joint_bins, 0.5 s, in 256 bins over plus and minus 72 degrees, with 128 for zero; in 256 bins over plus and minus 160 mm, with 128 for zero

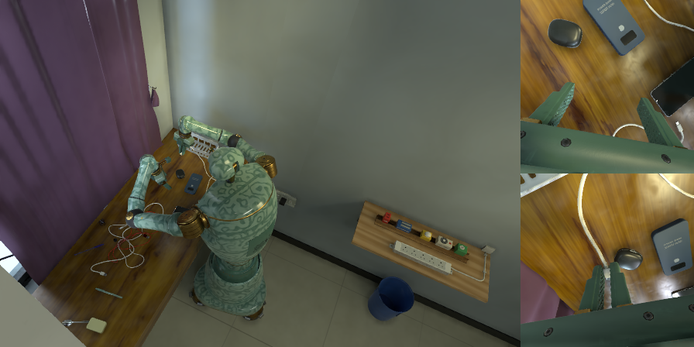R joints 77 17 -51 69 112 -125 -17, 603 -108 376, -4 24 -97, -98 -22 -1, 10. L joints 71 28 -57 95 122 -117 -14, 498 82 371, -15 -35 -93, -93 37 1, 85. Torso joints 247. Base. Camera -570 743 2120, 35 -50 -80, -71 -69 12

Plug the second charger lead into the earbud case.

128 128 128 128 128 128 128 12 129 100 131 86 114 135 104 198 128 128 128 128
